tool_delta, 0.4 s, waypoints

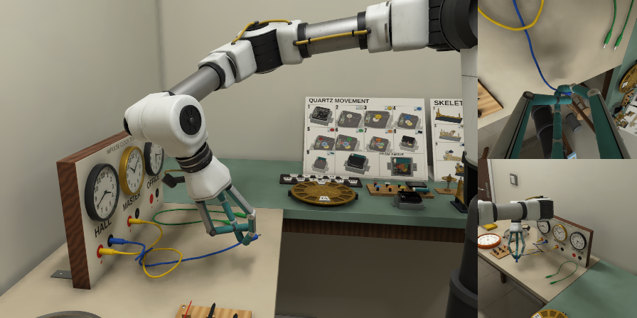R 3 365 698, 37 88 29, 70 -47 55, 15, tips 0 28 181, 6 3 199, -6 4 200. Camera 433, 0 27 96, 100 0 0

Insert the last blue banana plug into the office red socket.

R530524498500523455514t500500500i478498491m524495490
